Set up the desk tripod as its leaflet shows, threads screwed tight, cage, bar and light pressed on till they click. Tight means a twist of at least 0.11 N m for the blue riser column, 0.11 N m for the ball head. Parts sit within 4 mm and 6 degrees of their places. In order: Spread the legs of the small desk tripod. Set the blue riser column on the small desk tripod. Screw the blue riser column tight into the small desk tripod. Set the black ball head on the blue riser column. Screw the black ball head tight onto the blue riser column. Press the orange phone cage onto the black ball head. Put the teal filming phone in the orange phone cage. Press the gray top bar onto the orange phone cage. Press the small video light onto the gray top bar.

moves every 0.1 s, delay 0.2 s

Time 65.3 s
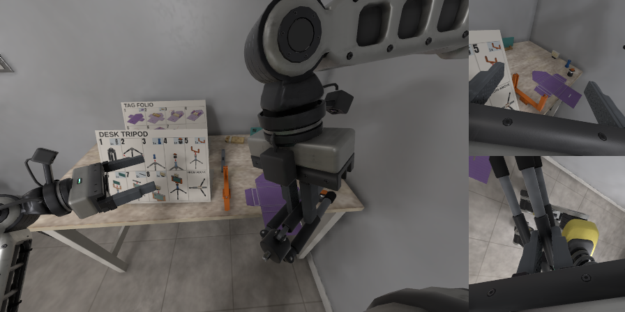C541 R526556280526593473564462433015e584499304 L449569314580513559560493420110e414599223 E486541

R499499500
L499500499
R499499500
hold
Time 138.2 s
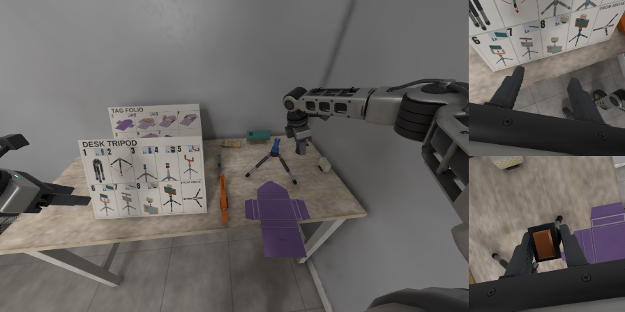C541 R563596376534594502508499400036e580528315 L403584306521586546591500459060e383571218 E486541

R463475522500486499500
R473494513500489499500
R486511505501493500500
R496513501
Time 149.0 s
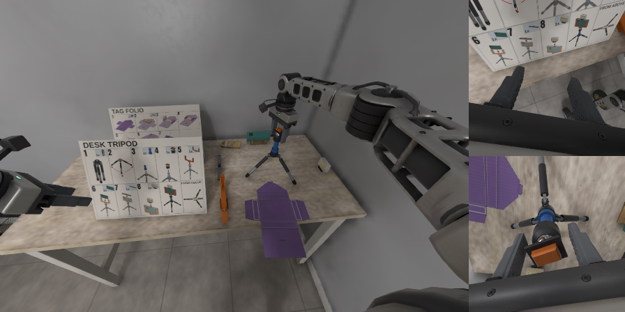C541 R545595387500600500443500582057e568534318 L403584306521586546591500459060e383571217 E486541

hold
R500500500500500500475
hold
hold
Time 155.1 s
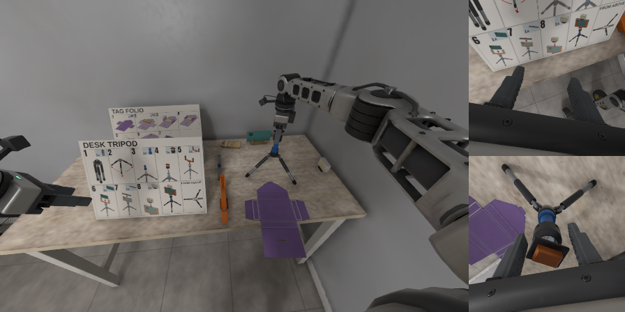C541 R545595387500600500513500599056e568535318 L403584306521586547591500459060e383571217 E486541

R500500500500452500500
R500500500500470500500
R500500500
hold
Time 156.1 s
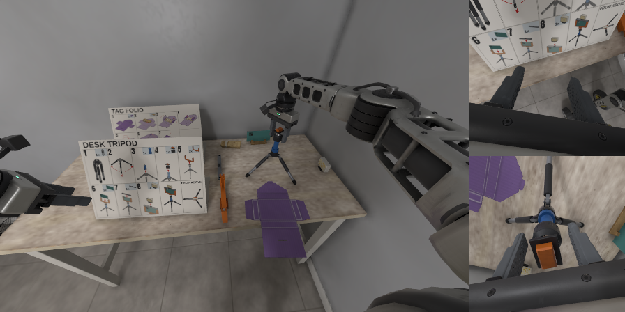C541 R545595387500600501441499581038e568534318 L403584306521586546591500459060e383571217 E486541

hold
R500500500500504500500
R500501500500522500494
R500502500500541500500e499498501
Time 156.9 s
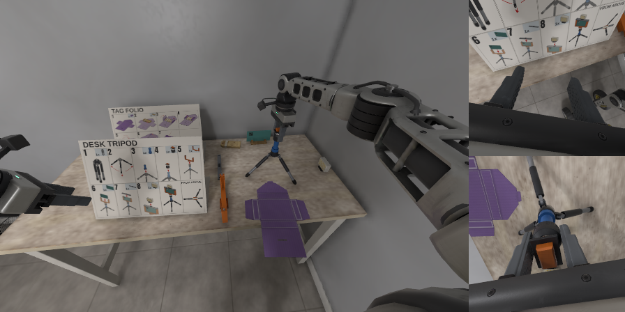C541 R545594387500600501499499600036e568534318 L403584306521586547591500459060e383571218 E486541

R500504500500552500500e500500499
R500504500500552501500e500499501
R500504500500552501500e500500501
R500504500499552500500e498501499
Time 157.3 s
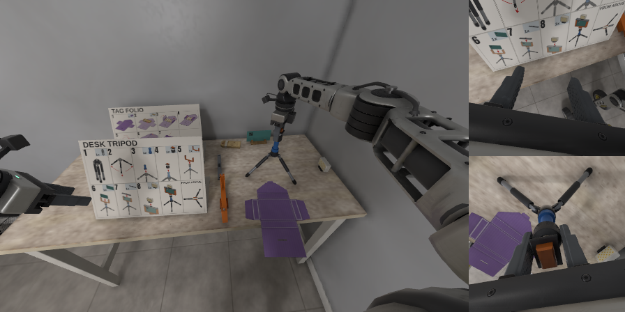C541 R545595387500600501570499572036e568534318 L403584306521586547591500459060e383572217 E486541

R500504500499552500500
R500504499500552501500
R499504499500552501500
R499504500499552501500
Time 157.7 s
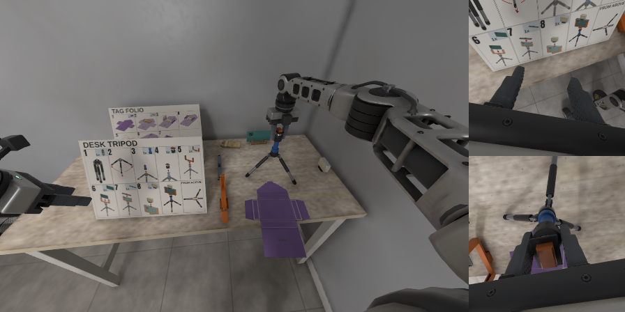C541 R545595387500600501600500501036e568534318 L403584306521586547591500459060e383571218 E486541

R499504500499551501500e498500500
R499504500500551501500e501498500
R499504500500552501500
R499504500500552501500
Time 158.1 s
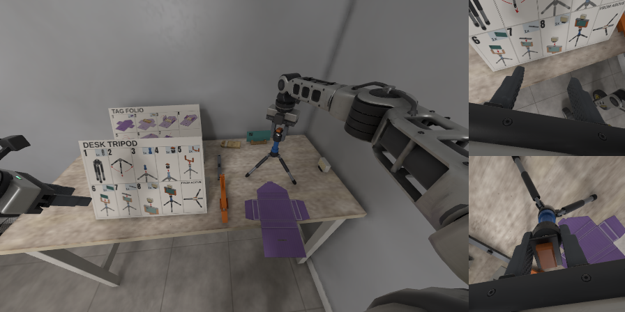C541 R545595387500600500572500431036e567533318 L403584306521586547591500459060e383571218 E486541

R499504500500552500500
R499505500500552500500
R499505500500552501500
R499505500500552501500e501498501
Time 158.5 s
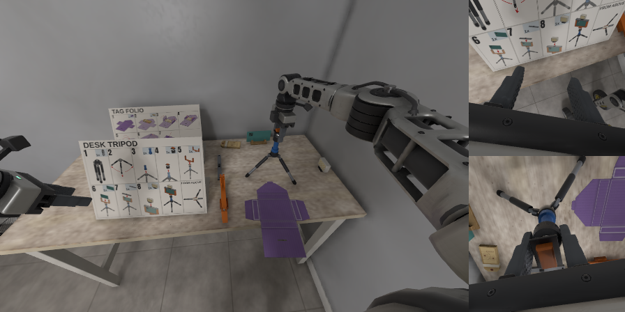C541 R545595387500600500492500400036e567534318 L403584306521586547591500459060e383571218 E486541

R499505500500552500500
R499505500500548500500
R499505500500530500500
hold
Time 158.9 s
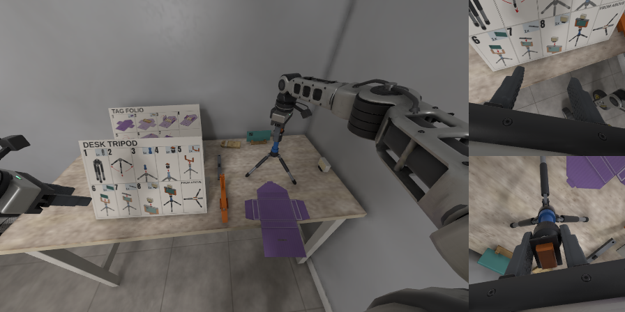C541 R545595387500600501425500434036e568533318 L403584306521586547591500459060e383571218 E486541

hold
hold
R499504501500500500521
R499503501
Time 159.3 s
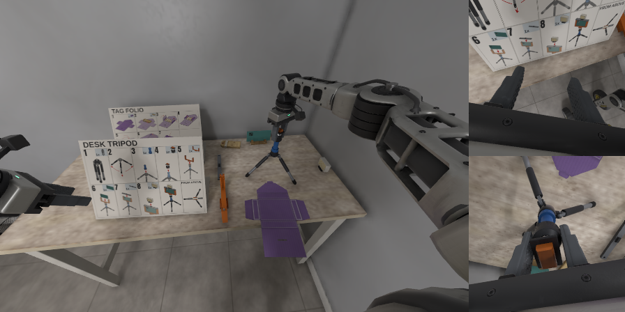C541 R545595387500600501419500441036e568533318 L403584306521586547591500459060e383571218 E486541

hold
R500497500500496500500
R500497500500478500500
R500499500500458500500
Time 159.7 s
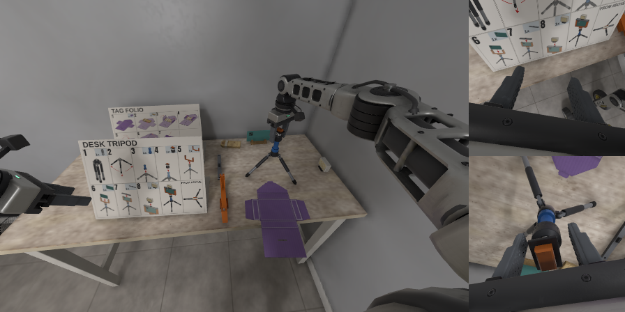C541 R545596387500600501419500441057e568533318 L403584306521586546591500459060e383571218 E486541

R501500500500449500500
R501500500500448500500
R500500500500448500500e500498499
R500500500500448500500
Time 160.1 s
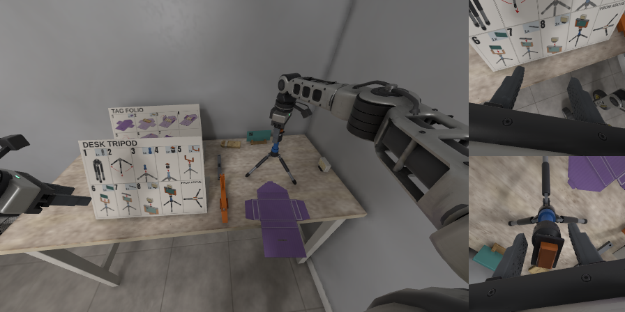C541 R545595387499600501478501403057e568534318 L403584306521586547591500459060e383571218 E486541

R500500500500448500500
R500501500500448500500
R500500500500448499500
R499500500500448500500e499498499
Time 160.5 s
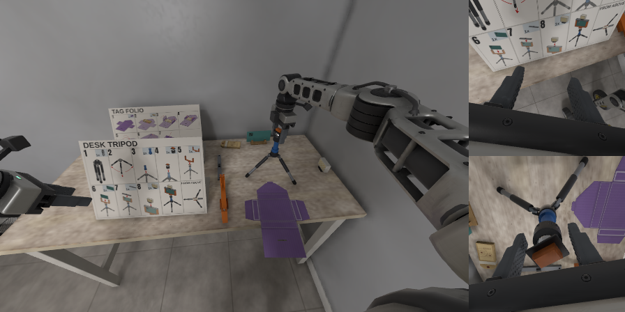C541 R545595387499600500545501411057e568534318 L403584306521586547591500459060e383571217 E486541

R499500500500448500500
R500500500500448500500
R500501499500448500500
R501500500500448500500
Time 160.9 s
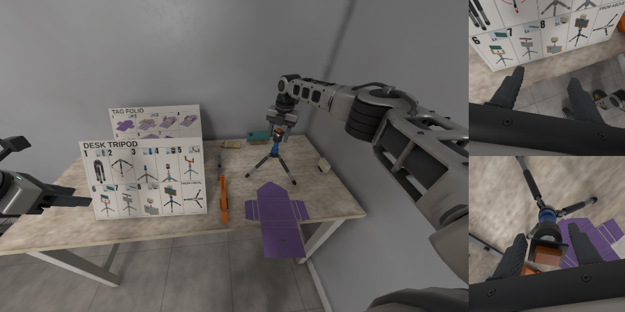C541 R545596387500600500595501468057e567535318 L403585306521586547591500459060e384572217 E486541

R501500500500448500500
R500500500500448500500e499497501
R500500500501448499500
R500499501501448500500
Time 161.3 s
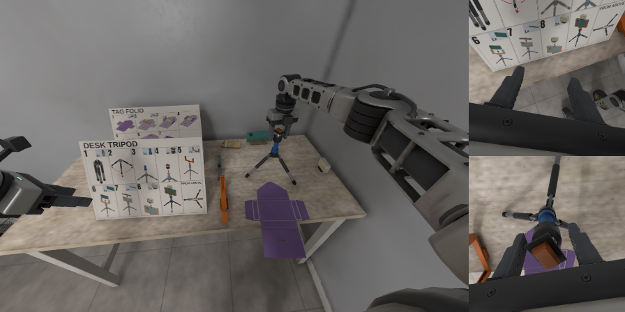C541 R545596387499600500589501545057e567535318 L403585306521586547591500459060e383572217 E486541

R500499500500448500500
R500501500500448499500
R499501500500448500500
R500500500500448500500e500499500
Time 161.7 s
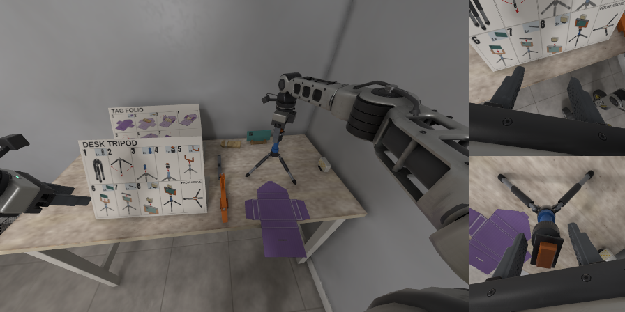C541 R545595387500600500532500595057e568534318 L403584306521586546591500459060e383571218 E486541

R500500500500448500500
R500500500500452500500
R500501500500470500500
hold
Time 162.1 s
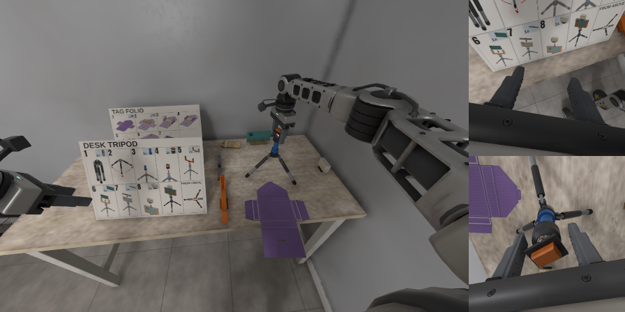C541 R545596387500600500456500590057e567535318 L403585306521586547591500459060e384572217 E486541

hold
R500499500500500500500
hold
R500500500500500500475
hold
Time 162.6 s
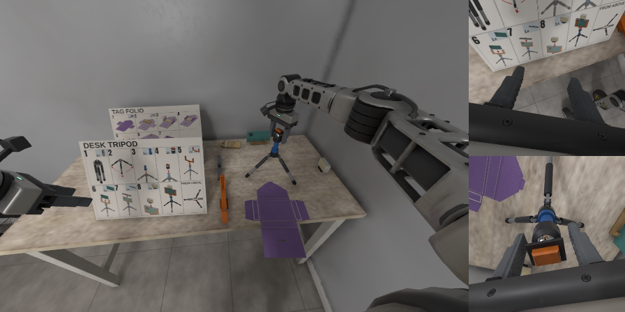C541 R545596387500600500441500581057e568535318 L403585306521586546591500459060e384572217 E486541

hold
hold
R500500500500504500500
R500501500500522500491
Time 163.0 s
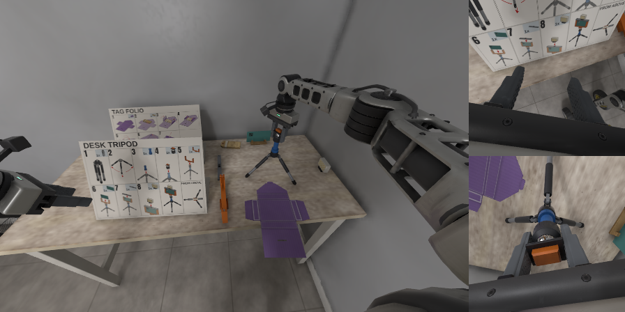C541 R545596387500600500441500581037e568535318 L403585306521586547591500459060e384572217 E486541

R500502500500541500500e500498500
R500503500500550500500
R500504500500552500500
R500504500500552500500
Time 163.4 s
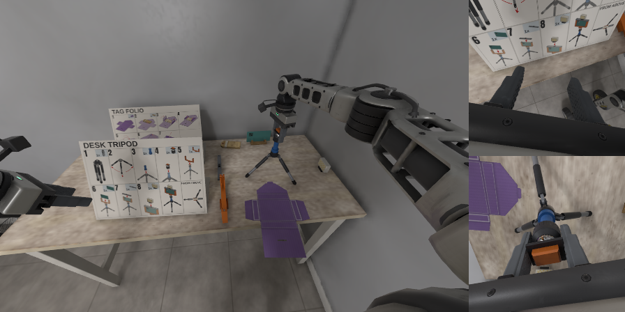C541 R545595387500600501498499600037e568535318 L403585306521586547591500459060e384572217 E486541

R500504500500552500500
R500504500499552500500e496499502
R500504500499552500500
R499504500500553500500
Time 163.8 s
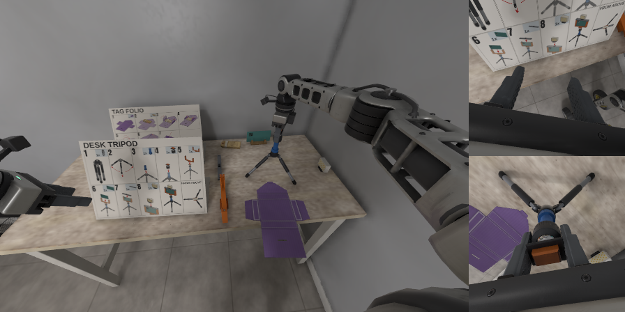C541 R545595387500600500562500579037e567534318 L403584306521586547591500459060e383571218 E486541

R500504500500553500500
R500504500500552501500
R500504501500552501500
R499504501500552500500e498499500
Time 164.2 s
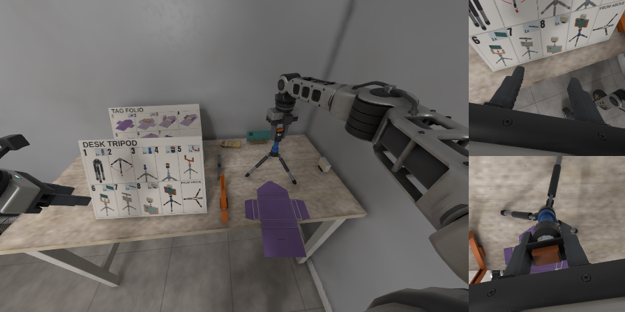C541 R545595387500600500600500502037e568534318 L403584306521586547591500459060e383571218 E486541

R499504501500552500500e498498500
R500504501500552501500e501500499
R500504501500552501500e501501500
R500504501500552501500
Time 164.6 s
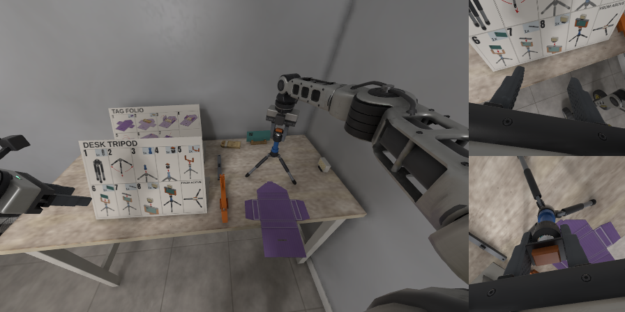C541 R545595387500600500579500438037e567534319 L403584306521586547591500459060e383571218 E486541

R500504501500553501500
R500504501500553501500
R500504501500552501500
R500504501500552500500
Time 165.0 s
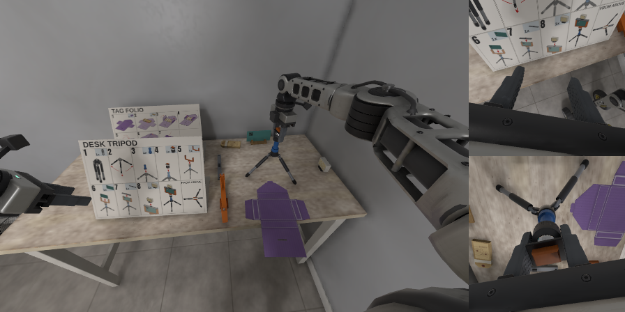C541 R545595387500600500502500400037e567534319 L403584306521586547591500459060e383571218 E486541

R500504501501552500500e503497499
R500504500501552500500
R500504501500549501500
R500504501500531500500
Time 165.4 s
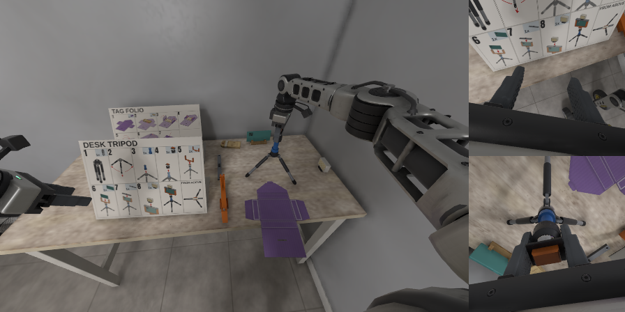C541 R545596387500600500431500427037e567534318 L403585306521586547591500459060e383572217 E486541

hold
hold
hold
R500504500501500500519
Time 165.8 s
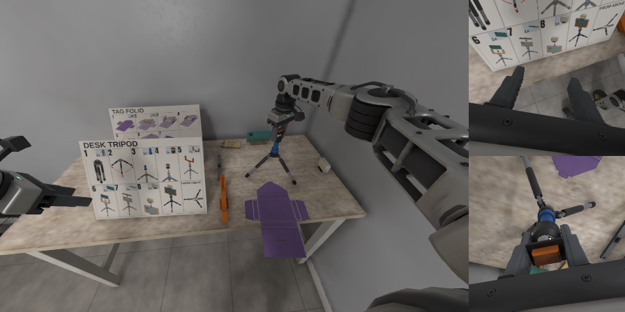C541 R545596387500600500419500441037e567534318 L403585306521586547591500459060e384572218 E486541

R500503500
R500501501500500500500
R500498501500496500500
R500498500500478500500
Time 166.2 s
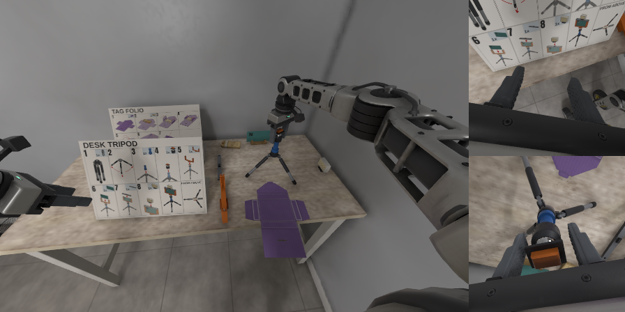C541 R545596387500600501419500441056e567534318 L403585306521586546591500459060e383572217 E486541

R500498500500459500500
R500499499500450500500
R500500499500448500500e502498499
R500500500500448500500
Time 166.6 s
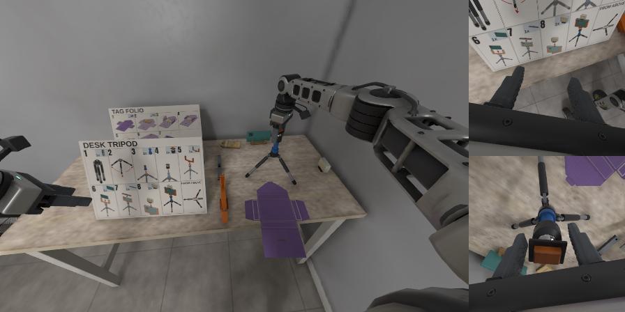C541 R545596387500600501458500409056e568534318 L403585306521586547591500459060e383572217 E486541

R500499501500448500500
R500500500500448500500
R500501500500448500500
R500500500500448500500
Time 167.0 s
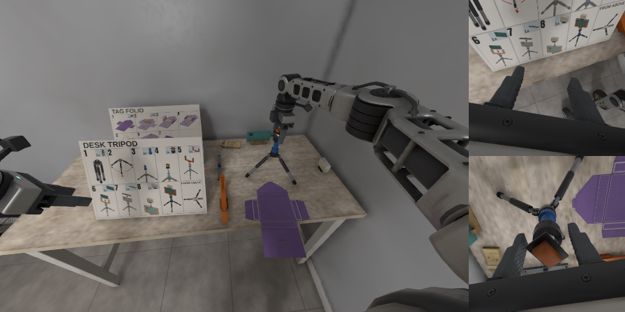C541 R545595387499600500544501410056e568534318 L403585306521586546591500459060e384572217 E486541

R500500500500448500500e499497500
R500500500500448500500
R500500500500448500500
R500500500500448500500
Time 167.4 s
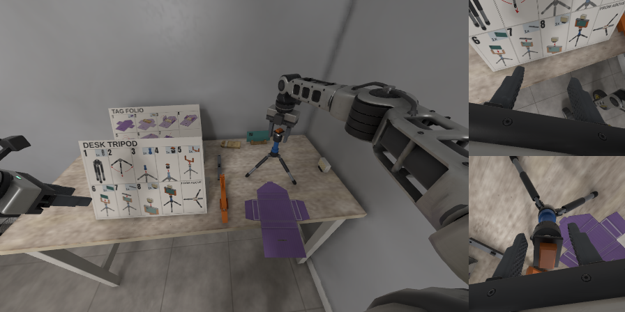C541 R545595387499600500595501468056e567534318 L403584306521586546591500459060e383571217 E486541

R501500500500448500500
R500500500500448500500
R500500500501448500500e502498501
R500500500501448500500
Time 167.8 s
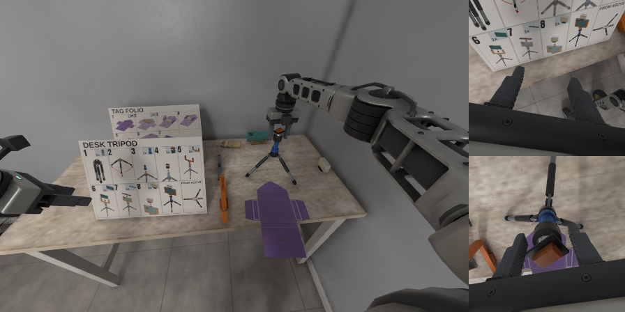C541 R545595387500600500594501535056e567535318 L403584306521586546591500459060e383571217 E486541

R501500500500448499500
R500500500500448499500
R499500500500448500500
R500500500500448500500e501498499
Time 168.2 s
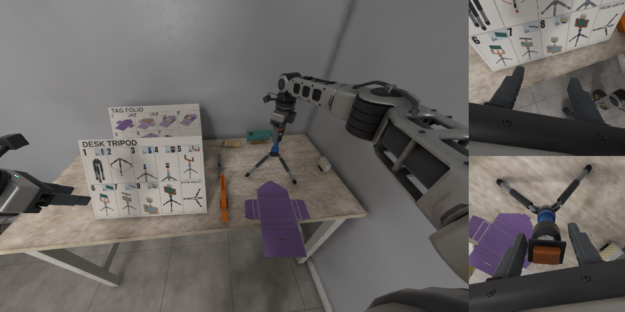C541 R545594387500600500541500591056e567534318 L403583306521586546591500459060e383571218 E486541

R500501500500448500500
R500500500500448500500
R500501500500452500500
R500500500500470500500
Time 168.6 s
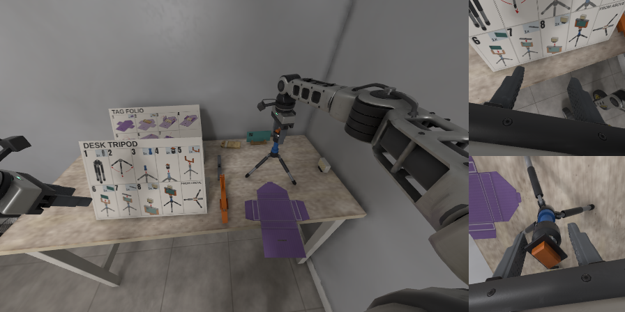C541 R545596387500600500457500590056e567535318 L403585306521586547591500459060e384572217 E486541

R500500500500489500500
hold
hold
R500500500500500500475
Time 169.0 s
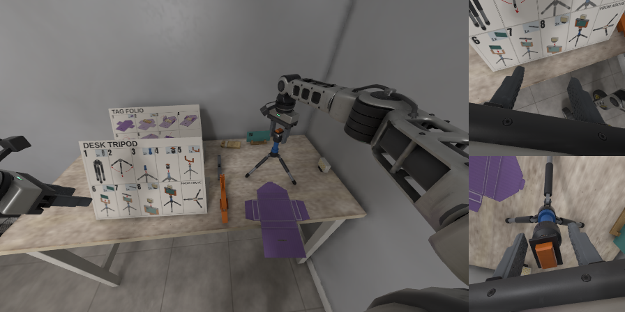C541 R545596387500600500441500581056e568535318 L403585306521586546591500459060e384572217 E486541

hold
hold
hold
R500500500500504500500
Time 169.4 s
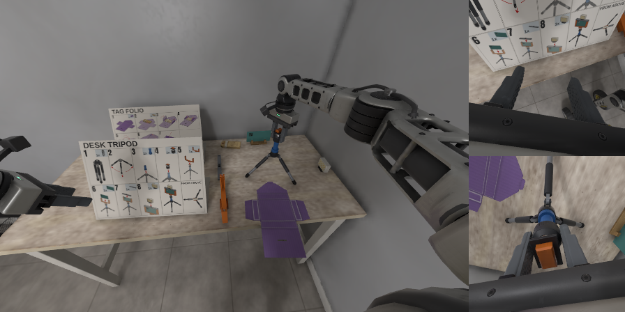C541 R545596387500600500441500581036e568535318 L403585306521586547591500459060e384572217 E486541

R500501500500522500494
R500501500500542500500e500498500
R499502500500550500500
R499503500500551500500
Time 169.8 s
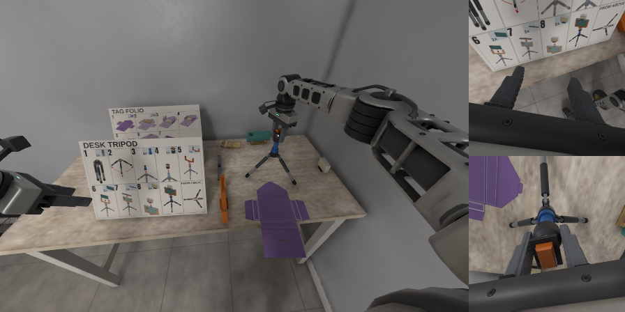C541 R545595387500600500479500598036e568535318 L403584306521586547591500459060e383571217 E486541

R500503500500552500500
R500504500500552500500
R500504500500552500500e499499501
R500504500500552500500e499498501
